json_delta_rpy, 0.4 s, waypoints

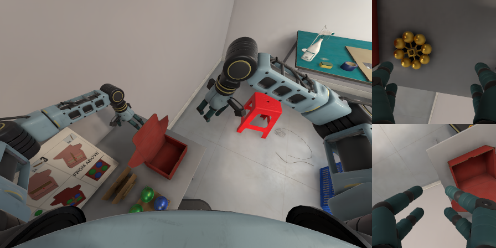R 433 -90 345, 17 12 -98, -60 80 0, 31, tips 19 -23 131, 19 23 131, -19 23 131, -19 -24 131. L 520 300 139, 0 -1 -100, 30 95 -1, 112, tips 18 66 131, 19 -66 131, -19 -66 131, -19 66 131. Base. Head 0 54. Camera 127 1 700, 58 0 -81, 0 -100 0

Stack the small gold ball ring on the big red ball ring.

{"right": {"position": {"x": 0.1, "y": -0.8, "z": -0.2}, "grip": 0.28, "index": {"index_x": 0.0, "index_y": 0.7, "index_z": 0.0}, "middle": {"middle_x": 0.0, "middle_y": -0.7, "middle_z": -0.2}, "ring": {"ring_x": 0.0, "ring_y": 0.2, "ring_z": 0.0}}, "left": {"position": {"x": -27.6, "y": -52.6, "z": -85.4}, "rotation": {"roll": 0.4, "pitch": -0.4, "yaw": 10.9}, "thumb": {"thumb_x": 0.0, "thumb_y": -0.7, "thumb_z": 0.2}, "middle": {"middle_x": 0.0, "middle_y": 0.1, "middle_z": 0.0}, "ring": {"ring_x": 0.0, "ring_y": -0.1, "ring_z": 0.1}}, "base": {"forward": 0.1, "left": -0.1, "turn_left": 0.0}}
